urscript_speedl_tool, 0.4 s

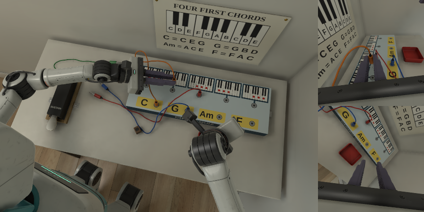R 175 738 178, 34 87 36, 77 -48 43, 35. L 20 845 400, 93 37 3, 4 -3 -100, 14. Base. Camera 994, -3 94 33, 100 3 0

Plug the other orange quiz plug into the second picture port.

speedl(in_tool([0.000, 0.000, 0.000, 0.00, 0.00, 0.00]), a=5) # right
rq_move(184) # right
speedl(in_tool([-0.067, -0.012, 0.025, 0.02, -0.09, 0.05]), a=5) # left
rq_move(255) # left
set_base([0.000, 0.000, 0.000])
